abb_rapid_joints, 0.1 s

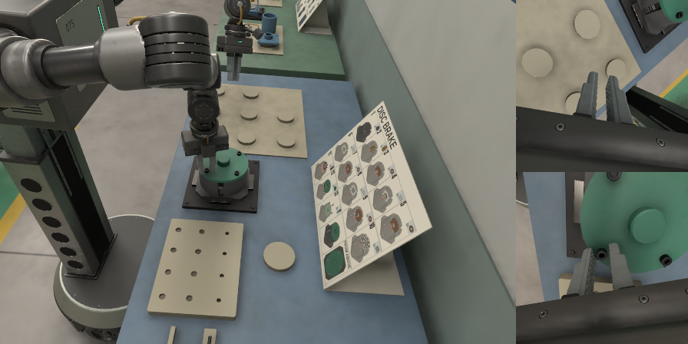R joints 108 10 -125 119 -54 2 -100, 426 -107 97, 0 0 -100, 92 40 0, 19. L joints 104 54 -104 123 -58 13 119, 451 228 187, 2 -44 -90, -69 -66 31, 12. Torso joints 786. Base. Camera 583 -790 769, -2 72 -70, 99 9 6
T_ROB_R: MoveAbsJ [108.3,9.8,-124.7,118.7,-54.3,1.8,-99.5], vmax, fine, tool0;
T_ROB_R: g_MoveTo 19.4;
T_ROB_L: MoveAbsJ [103.8,53.9,-103.7,122.9,-58.5,13.2,119.2], vmax, fine, tool0;
T_ROB_L: g_MoveTo 12.3;
Set_torso [786.1];
Set_base [0.0,0.0,0.0];

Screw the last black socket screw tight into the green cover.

T_ROB_R: MoveAbsJ [110.0,8.8,-127.1,119.1,-51.3,2.2,-131.5], vmax, fine, tool0;
T_ROB_L: MoveAbsJ [103.8,54.0,-103.6,122.9,-58.5,13.2,119.2], vmax, fine, tool0;
